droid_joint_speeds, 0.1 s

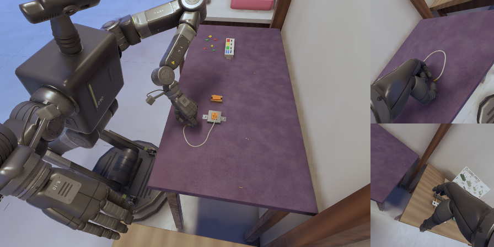R joints 6 85 52 129 -85 102 -144, 332 -379 1055, 0 0 -100, 100 0 0, 96, tips 15 -12 123, 21 106 124, 4 106 125, -13 107 122, -28 104 102. L joints 115 29 -121 137 43 -68 104, 382 52 807, 0 0 -100, -95 32 0, 7, tips 18 -32 106, 18 -63 107, 7 -44 74, -10 -40 66, -21 -39 59. Torso joints 190. Base. Camera 540 -454 1480, -19 59 -78, 96 26 -3

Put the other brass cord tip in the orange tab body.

[0.00, 0.00, 0.00, 0.00, 0.00, 0.00, 0.00, 0.00, 0.000, 0.000, 0.000, 0.000, 0.000, 0.000, 0.000, 0.000, 0.000, 0.000, 0.000, 0.000, 0.000, 0.000, 0.000, -0.11, -0.03, -0.04, -0.03, -0.13, -0.05, 0.08, 0.93, 0.000, 0.000, 0.000, 0.000, 0.000, 0.000, 0.000, 0.000, 0.000, 0.000, 0.000, 0.000, 0.000, 0.000, 0.000, 0.000, 0.000, 0.000, 0.00]
